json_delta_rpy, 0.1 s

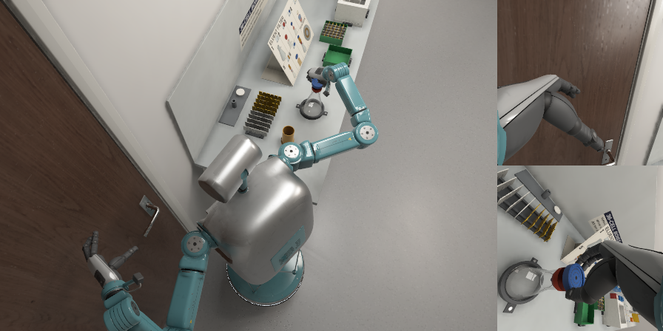R 299 -674 1021, 5 -34 -94, 100 7 2, 49, tips 13 13 124, 25 77 125, 6 78 125. L 206 404 1328, 57 -60 -56, -82 -45 -34, 96, tips 15 12 123, 21 -106 124, 4 -106 125. Base. Camera -261 260 2262, 35 -29 -89, -70 -71 -5

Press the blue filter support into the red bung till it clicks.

{"right": {"position": {"x": 0.1, "y": 0.0, "z": -1.0}, "grip": 0.36, "thumb": {"thumb_x": -2.0, "thumb_y": -11.0, "thumb_z": 8.0}, "index": {"index_x": 1.5, "index_y": 6.5, "index_z": 2.9}, "middle": {"middle_x": -0.4, "middle_y": 4.9, "middle_z": 3.8}}}
